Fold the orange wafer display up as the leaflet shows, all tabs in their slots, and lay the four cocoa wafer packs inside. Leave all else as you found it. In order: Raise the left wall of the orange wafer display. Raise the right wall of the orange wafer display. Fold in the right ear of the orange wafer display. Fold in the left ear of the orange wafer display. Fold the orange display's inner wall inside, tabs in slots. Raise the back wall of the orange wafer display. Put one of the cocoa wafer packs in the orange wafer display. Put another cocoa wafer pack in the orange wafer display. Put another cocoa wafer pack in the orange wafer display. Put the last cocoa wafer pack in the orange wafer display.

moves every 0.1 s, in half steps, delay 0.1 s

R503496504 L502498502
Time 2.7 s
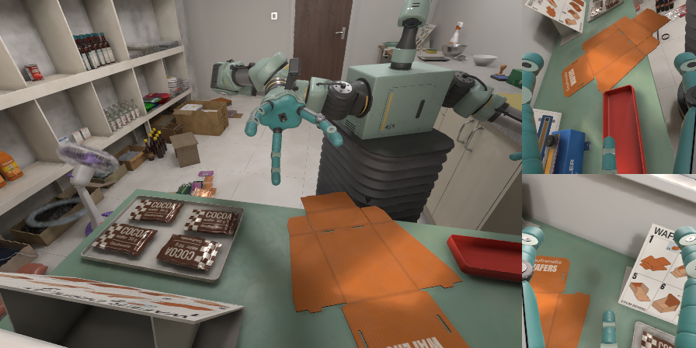C534 R513553341504533406404529506142t500418647i571541647m429541647e473548454 L655579355409541498499502600142t500582647i571459647m429459647e733594409

B497497495
B488490483
R497498505 B476481467
L489492512 B464473452
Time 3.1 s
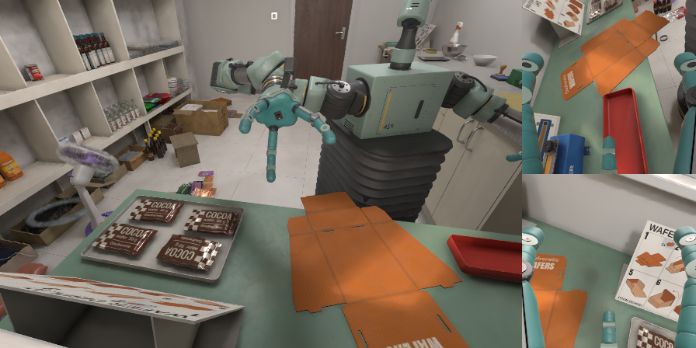C534 R505553347499533406405528511142t500418647i571541647m429541647e469548465 L647580355409541503503501600142t500582647i571459647m429459647e726594407

B456466440
R491498509 L491494509 B450462433
B449462432
B452465436
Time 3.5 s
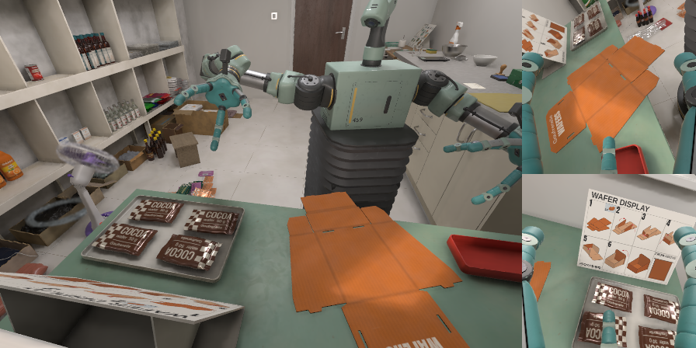C534 R470553382485533407408529525142t500418647i571541647m429541647e457548496 L612579368411542516519502598142t500582647i571459647m429459647e704594405

B460470445
B470476457
B481485474
hold
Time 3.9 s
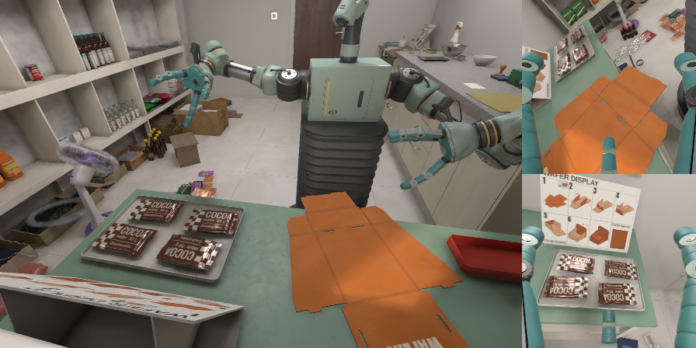C534 R445553417472533410412529538142t500418647i571541647m429541647e447548533 L584579382414542529533502594142t500582647i571459647m429459647e678594406

hold
hold
hold
hold
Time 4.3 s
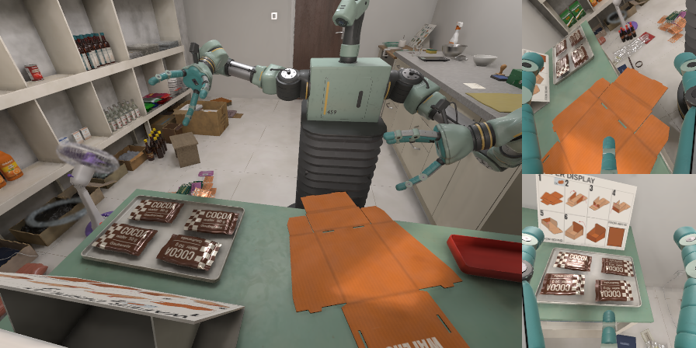C534 R446553416471533410412528538142t500418647i571541647m429541647e446548537 L584580381414541530533501594142t500582647i571459647m429459647e675594406

hold
hold
hold
hold
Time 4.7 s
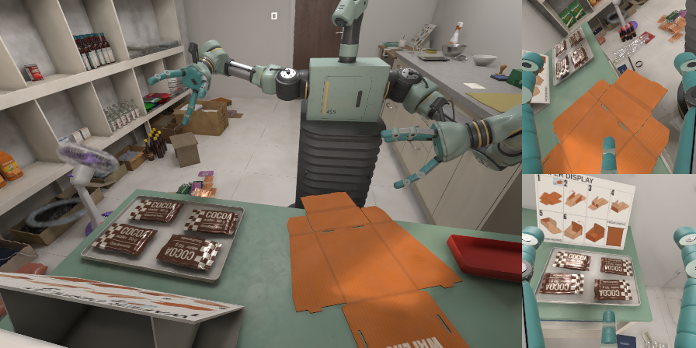C534 R445553418471533410412529538142t500418647i571541647m429541647e447548538 L583579383414542530533502594142t500582647i571459647m429459647e675594406

hold
hold
hold
R535510477503492495500t500502501i498499501m502499501 L509502493504488497500t500498501i498501501m502501501
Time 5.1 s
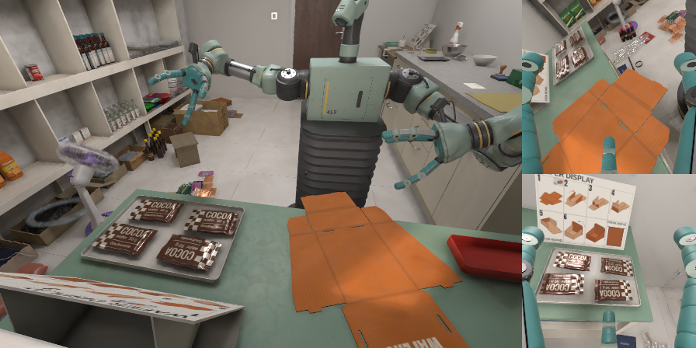C534 R445553417471533410412529538142t500418647i571541647m429541647e447548538 L583579382414542530533502594142t500582647i571459647m429459647e675594406

R566526451507482491500t500509503i489494504m511494504 L516508484510474497500t500492503i490506504m510506504
R595538426510474486500t500504501i497498501m503498501 L523512473513464494500t500496501i496502502m504502502
R604544419512472486500t500511503i485491504m515491504 L524514470517460494500t500489503i484509504m516509504
R608544419512470486500t500498498i503502498m497502498 L524512470517458494500t500502498i502499498m497499498
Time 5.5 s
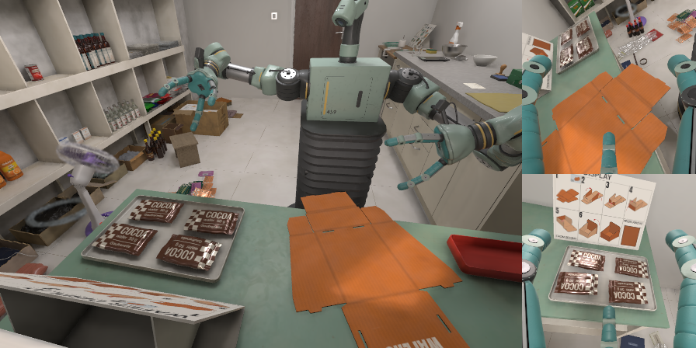C534 R454557410481537409411531532134t500424649i565537649m435537649e443550530 L585581379412542521521496598135t500576649i565462649m435462649e678595408

R608544421512470486500t500499498i502501497m498501497 L526514470517458494500t500501498i503498497m497498497
R608542421510470485500t500498497i505503496m495503496 L526514470515458494500t500502497i505497496m495497496
R608542421510472485500t500503499i500500498m500500498 L528516470515458494500t500497499
R608544419512472484500t500504499i497499499m503499499 L530516468515458494500t500496499i498501499m502501499
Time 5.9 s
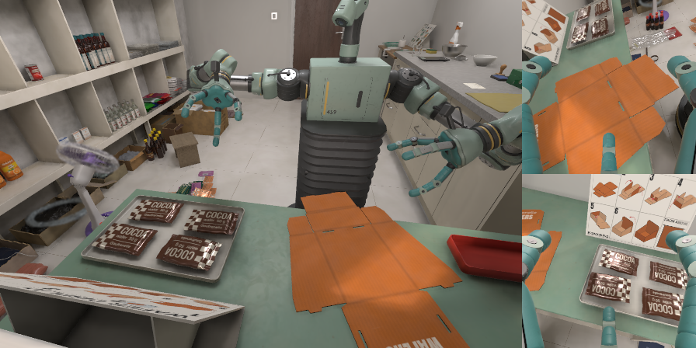C534 R472564397499544410409537519132t500425647i564537647m436537647e437561508 L589583374411544504498487599133t500575647i564463647m435463647e682597412

R610544418512472486500t500510501i489493502m511493502e512574351 L532516467515458494500t500489501i489506502m511506502
R610544418512470486500t500522502i473484503m527484503e523562360 L532518467515458494500t500479502i474515503m526515503
R610542420510470486500t500502500i497498500m503498500 L532518469515458494500t500498500i497502500m503502500
R608544421510470486500t500496499i505503498m495503498 L534518469515458494500i503499499m497498499
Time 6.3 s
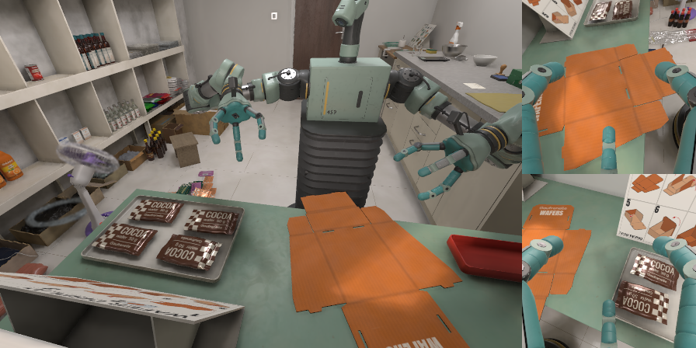C534 R489572384516550415410543508096t500442648i548527649m452527649e438574485 L594587368413548488475479594098t500559648i549472649m451472649e687597415

R608544421510472486500i504503498m496503498 L534520469517458494500t500501500i498501499m502501499
R608544421512472486500t500505500i489494499m511494499 L534522467515458494500t500502499i504498498m496498498
R610544420512472486500t500503499i501501499m499501499 L532526467515458492500t500494500i493504499m507504499e507504507
R610544420512472484500t500503499i503502499m497502499 L530530468515458492500t500500499i504498499m496498499
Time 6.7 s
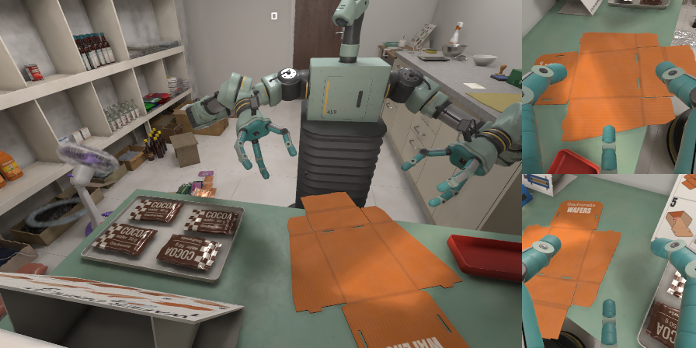C534 R509581370535553423414551496098t500438647i547528647m453528647e447583461 L600591361420553471451471582107t500564647i552470647m448470647e691597418

R608544421510472485500t500502499i504502499m496502499 L526534468517458494500t500498499i502499499m498499499
R608544421510472485500 L522538469517458494500i503498499m497499499
R608544421510470486500t500504500i497498500m502498500 L516542470515458494500t500499500m499500500
R608546421512470486500t500506500i493496500m507496500 L510544472515458492500t500494500i493504500m507504500
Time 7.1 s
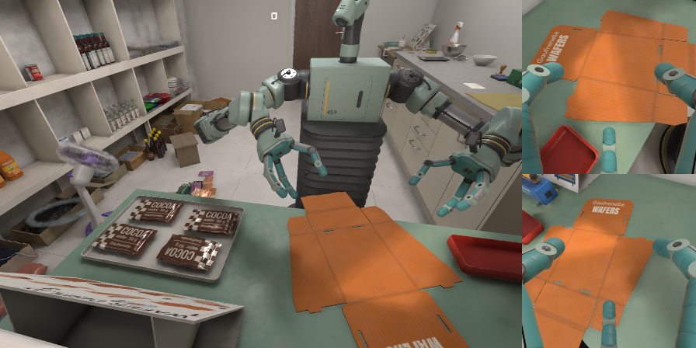C534 R524587359549554432419557487103t500440646i552530646m448530646e455588449 L603597356429559461435467568107t500562646i553469646m447469647e691598419

R605552423510472486500t500504500i497498500m503498500 L504546473515458492500t500496500i497502500m503502500
R597568430508478487500t500505500i493496500m507496500 L501546476515458492500t500494500i493504500m507504500
R585586442507484489500t500513500i484491499m516491499 L499550476515458494500t500486500i483510499m516509499
R568608454503490494500t500502500i499500500m501500500 L495562476513464494500t500499500i497502500m503501500
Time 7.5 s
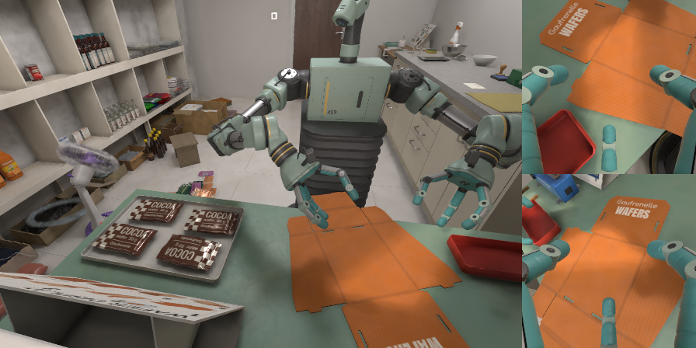C534 R541596347562554444426564479089t500446646i545526646m455526647e469592436 L605604351442565451420465548094t500556646i547473646m452473647e689599417

R554614466 L493574477511472494500t500501500m499499500
R534588481 L492562485t500504500
R517550492 Li503498500
L498510500500496500500
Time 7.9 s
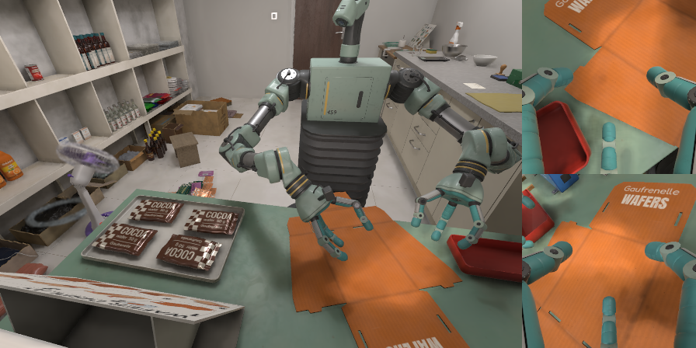C534 R550614341565553446428566478089t500447646i545526647m455526647e479602432 L604616347451570448413464534089t500554647i545474646m455474647e685603416

Ri501500500 L500500502
hold
hold
hold
hold
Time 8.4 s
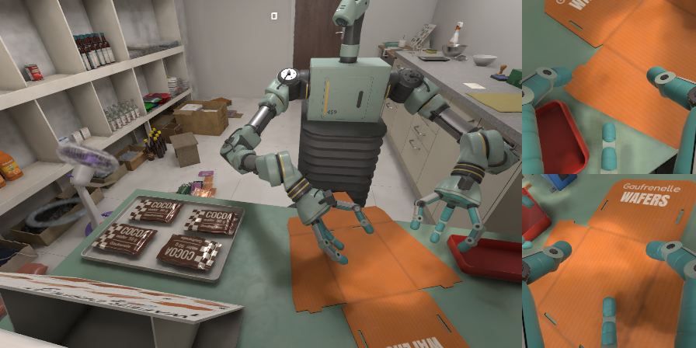C534 R550614341565553446428566478089t500447646i546526647m454527646e479602432 L604616347451569447413464533090t500554647i546474646m455474647e684603417

R501494504 L499494504
hold
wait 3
L500500502
R501502504 L500504502
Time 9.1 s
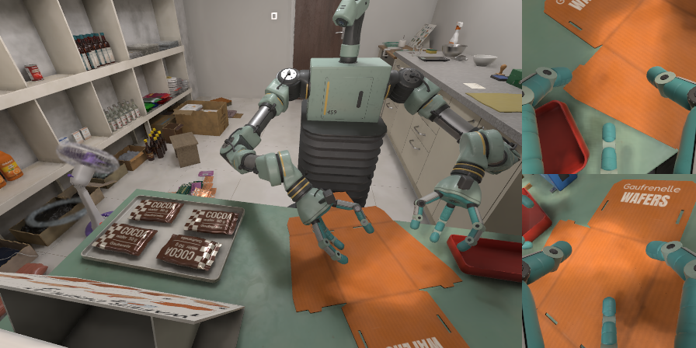C534 R550614341565553446428566478089t500447646i546526647m454527646e479602432 L604616347451569447413464533090t500554647i546474646m455474647e684603416

R501508504e510510499 L500508502
R501512504e510514501 L500510502
R500512502 L500512502
R500512502 L500512502
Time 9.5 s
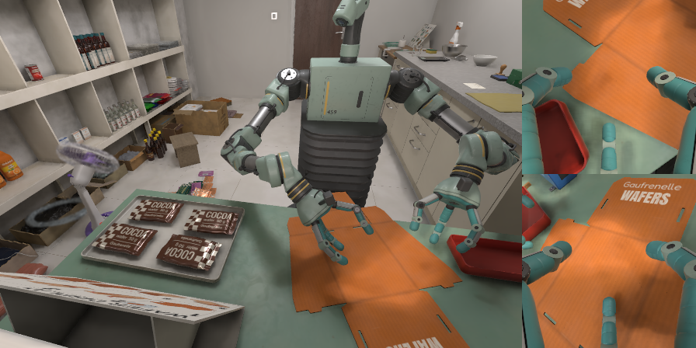C534 R550615341565553446428566478089t500447646i546526647m454527646e479603433 L604617347451570447413464533090t500554647i546474646m455474647e685604417

R500512502 L500512502
R500512502 L500512502
R500514502 L501512504
R501514504 L501512504e493516505
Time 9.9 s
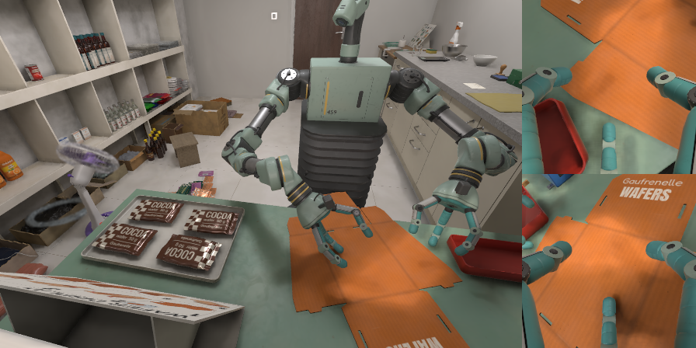C534 R550618341565553446428566478089t500447646i546526647m454527646e480605433 L604620347451569447413464533090t500554647i546474646m455474647e685605418

R501514504 L500512502
R501512504 L500512502
R500510502 L500512502
R500496502 L500496502m498499500
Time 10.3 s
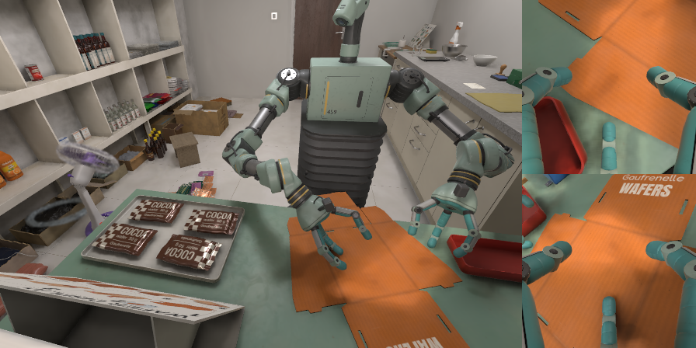C534 R550620341565553446428566478088t500447646i546526647m456525646e480606434 L604621348451569447413464533088t500554647i546474646m456475646e684607419

hold
Rm496503500 Lm495497501
Rm497502500 Lm496497500
Rm497502500 Lm496497500
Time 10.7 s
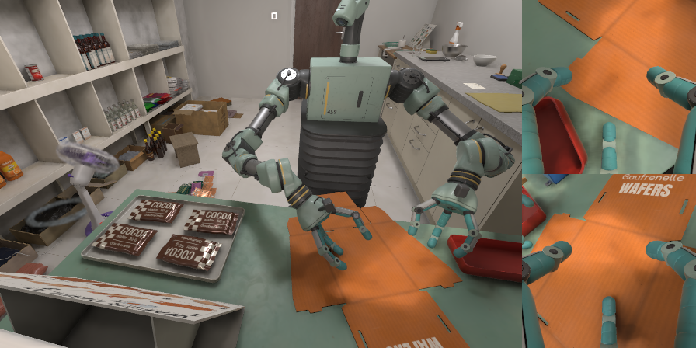C534 R550619341565554446428566478089t500447646i546526647m455526646e480606434 L604621347451570447413464533089t500554647i546474646m455474647e684607419

hold
R498500502 Lm496498500
R498508500 L498496500
R496512501 L498496498
R498512500m497503501 L494496499
L490498497
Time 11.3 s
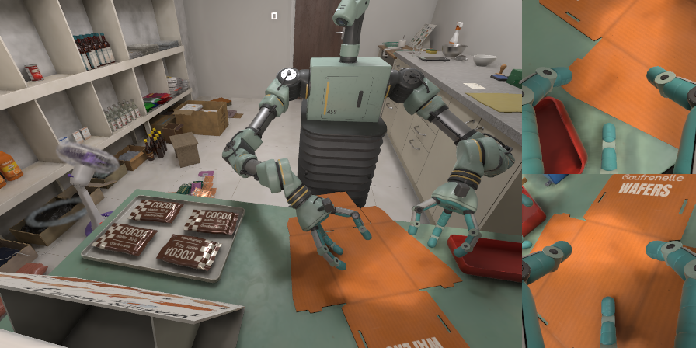C534 R550620341565553446428566478088t500447646i546526647m455524646e480606434 L604621347451569447413464533090t500554647i546474646m454473647e684607418

Rm495506501 L479500497
R502506500500500500500m495508501 L473500496
Rm494509500 L473500498
Rm494510500 L482500498498500502500
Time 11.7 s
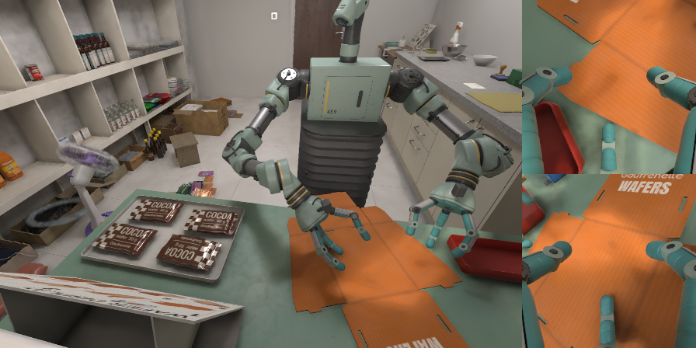C534 R549620341565554446428566478087t500447646i546526647m456522647e480606434 L602621347452570447413464533091t500554647i546474646m453473646e682607417

R502506500m493510500 L492498499497500510500m498501501
Rm493511500 L498498500496502519500m499503501
Rm492511500 L502498502496502527500m499504501
Rm491511500 L506496503494500531500m500505501
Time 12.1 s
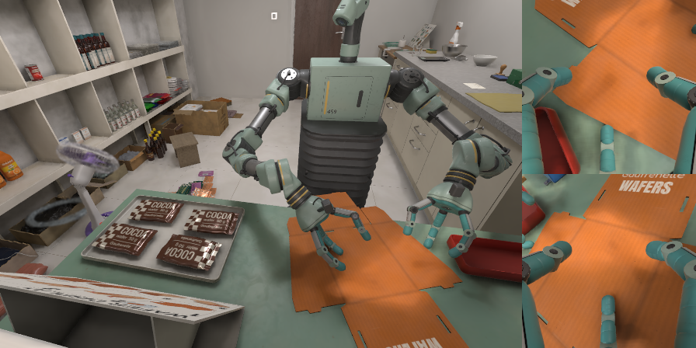C534 R550620341565554447428566478087t500447646i546526647m457524647e480606433 L601620347450568447414462533092t500554647i546474646m453469646e681608417

Rm490511500 L508494503494500533500m500506501
L508492503494500533500m500507501
Rm489511500 L506490503494500531500m500508501
L505488503494500529500
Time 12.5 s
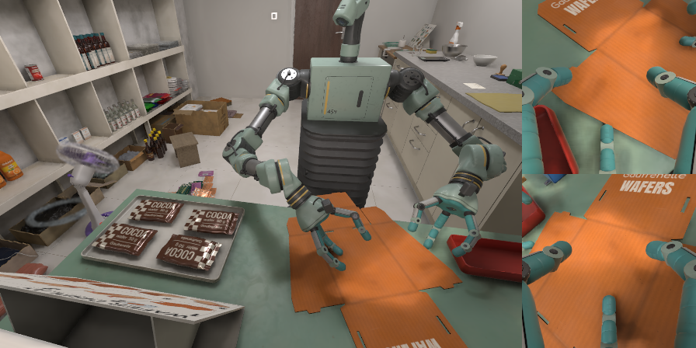C534 R550620341565554447428566478087t500447646i546526647m457525647e480605433 L602619347440558445420450534092t500553647i546474646m453469647e684613423

Rm488512499 L504484501493498525500m501507500
Rm487512499 L502478502495500521500m502508500
L500476502496500519500
Rm486512499 L498472502496500519500m503508499
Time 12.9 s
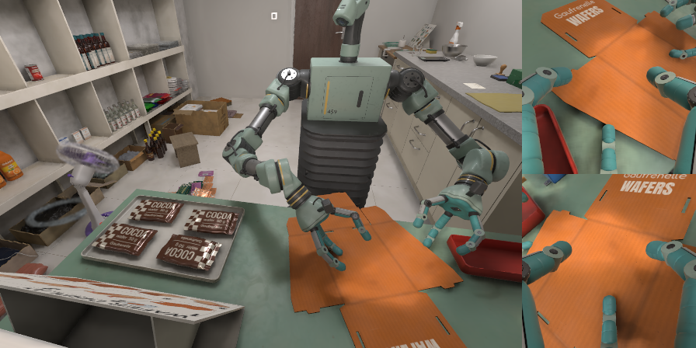C534 R550620341565554447428566478087t500447646i546526647m457526647e480605433 L604617347433549444427441536092t500553647i546474646m452472647e686617428

L496472503496500517500m503508499
Rm486512499 L494470503496500515500m503508499
Rm485512498 L490468501498500512500m503507500
L486466500497500510500
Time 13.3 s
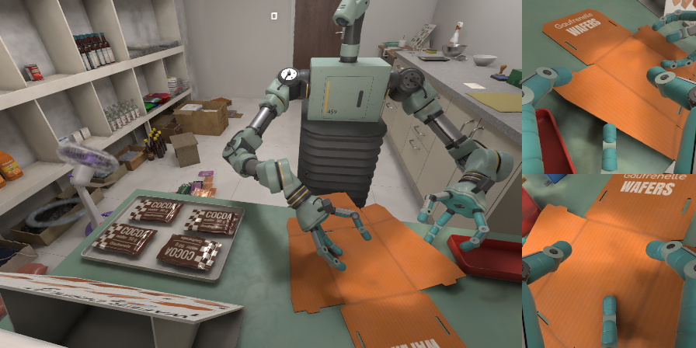C534 R550620341565554446428566478088t500447646i546526647m457526647e480605433 L604614347429542443432436537090t500553647i546474646m454474646e686619429

Rm484512498 L484462500499500510500
L484466500499500508500
L486474500
Rm484512498 Lm501504500
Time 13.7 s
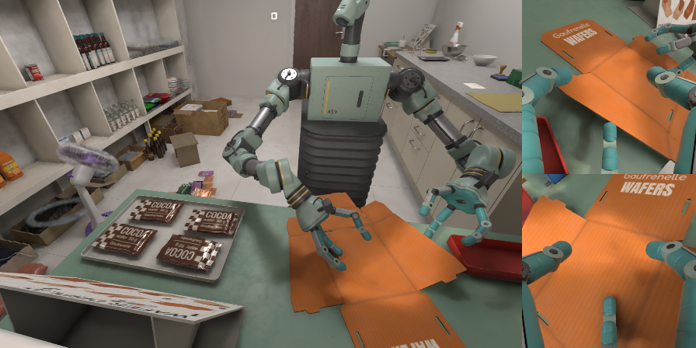C534 R550620341565554446428566478088t500447646i546526647m456526646e480605433 L603609347427539443435433537089t500554647i546474646m455476646e685618428

Rm483513498
Lm500502501
hold
Rm483513498 L498496500m500501501
Rm482513498 L506514499501500490500
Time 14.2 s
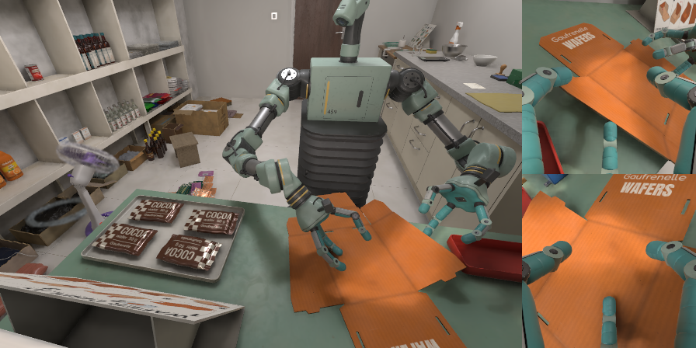C534 R550620341565554446428566478088t500447646i546526647m456526646e480605433 L602608347427538443436433537089t500554647i546474646m455476647e685618428

L516536496502502473500m499501500
L516556496505502461500m499500500
L512564496506500457500e501474480
Rm481513498 L500552500506500467500
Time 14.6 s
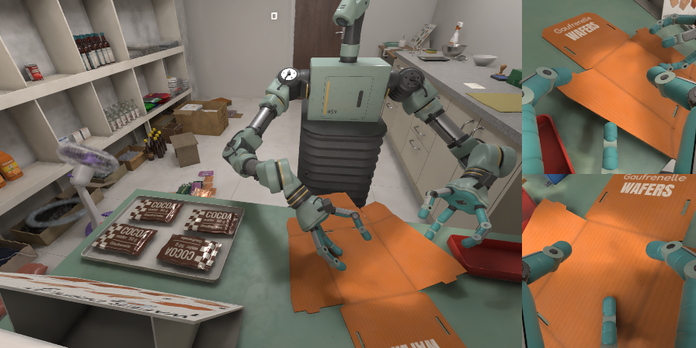C534 R550619341565554446428566478089t500447646i546526647m455526646e480605433 L604612346431546444430439537090t500554647i546474646m454476647e686615426

L490532499m500499500
Rm481514498 L476512499501500492500m500498500
L465500497500500498500
L463482497497500510500
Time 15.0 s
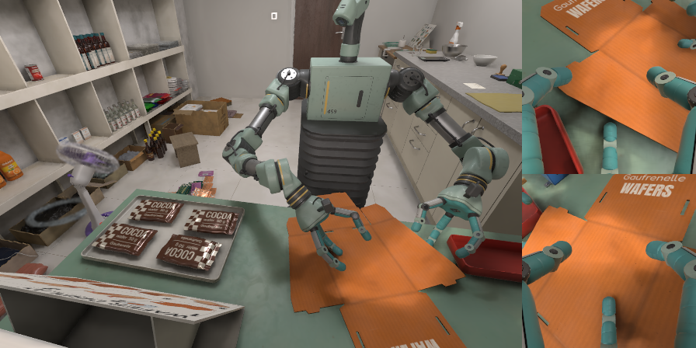C534 R549619341565553446428566478089t500447646i546526647m455526647e480605433 L603619346438557446422449535090t500554647i546474646m454475647e685614424

L471460496496500527500
L477440497493500539500
L478428499492500545500
L463426497494500541500
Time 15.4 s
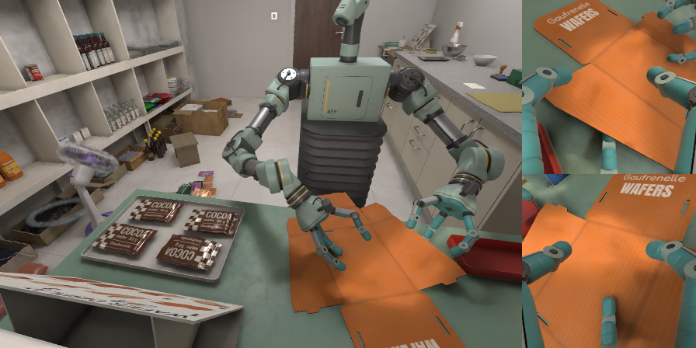C534 R549619341565553446428566478089t500447646i546526647m455526647e480605433 L598615345433550445427442536091t500554647i546474646m453473647e681616423

Rm481514497 L445428493495500535500m502502499
L420440491497500523500m503504499
L405456487
L395482486m504505500
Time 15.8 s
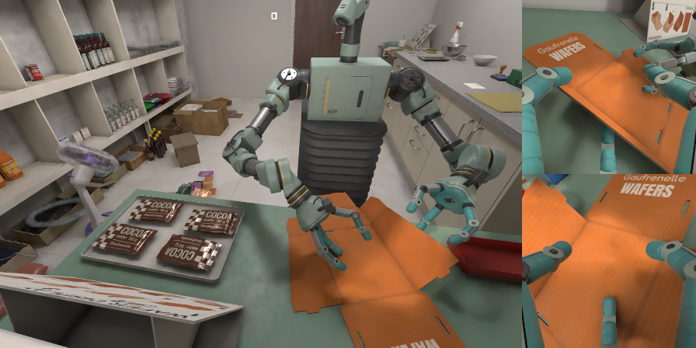C534 R550619341565554446428566478089t500447646i546526647m455527647e480605433 L591604344425534444440430538092t500554647i546474646m452470646e675620422

L395506486m504506500e409516470
L414520490
L439520494m502505501
Rm480514497 L471510498
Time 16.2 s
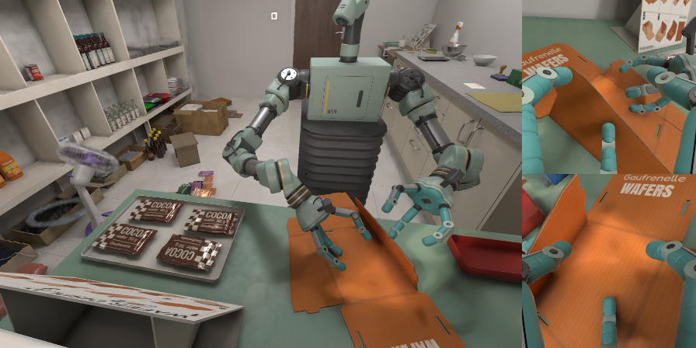C534 R550619341565553446428566478089t500447646i546526647m455526647e480605433 L575603342424532444441429539089t500553647i546474646m456474646e662621417

L496500503499500496500m499502501
L527486506502500486500m498500500
L554474509504500473500m497499500
R499502504501500504500 L570474511505500463500
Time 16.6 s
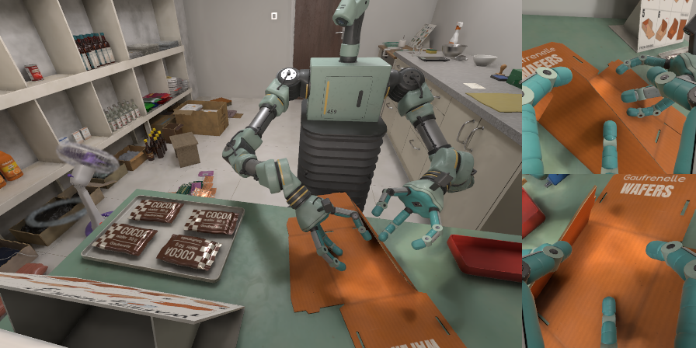C534 R549619341565553446428566478089t500447646i546526647m454526647e480605433 L573604342425535444439431538087t500554647i546474646m457477647e663618415

R492488503499500508500 L576486512506500457500t500501500i502499500m495497500
R480474499500500512500m480514496 L572502512510496454500m495496500
R465464493498500514500m483513496 L569512515516492453500m496496500
R450468487496500517500m489510497 L565516517520486457500t500503500i503498500m497497500
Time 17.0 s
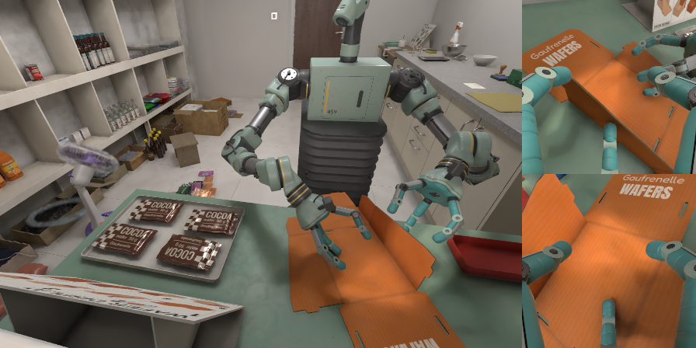C534 R548617340563556446425563478097t500447646i546526647m444532646e479602432 L585603343436553445424445535093t500554647i547473646m452474647e673606411

R441478484496500519500m497505498 L563516520525482458500i502499500m499498500
R437486482496500519500m508496501 L563516520527480460500t500505500i504498500m497498500
R435492483496500519500m515490502 L563516520527478462500t500502500i502499500m499499500e515418476
R435496483496500517500m514489502 L563514520527478462500t500505500i505497500m496497500e515412478
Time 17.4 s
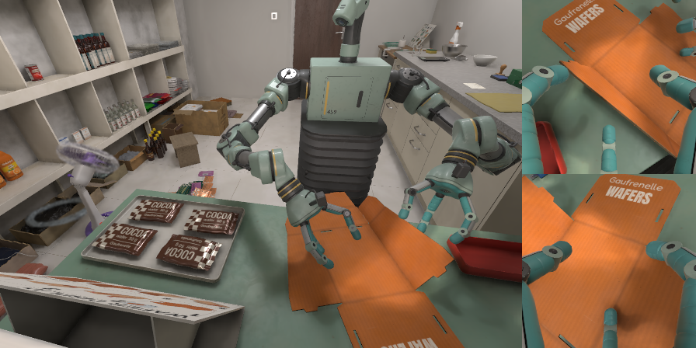C534 R540614338558560445420556477102t500447646i546526647m439538644e476597432 L594606346452571447412458524098t500557647i549472647m450471647e676597408

R435496481496500517500 L559512520527478462500t500501500i502499500m499499500e511406478
R435496481498502516500m505496501 L541498521527478462500t500506500i505497500m495497500e488396469
R435496481496502519500 L517482520529478462500t500501500i501499500m499500500e458386459
R435502483496502519500 L488466516527478462500t500506500i506497500m494497500e427378451
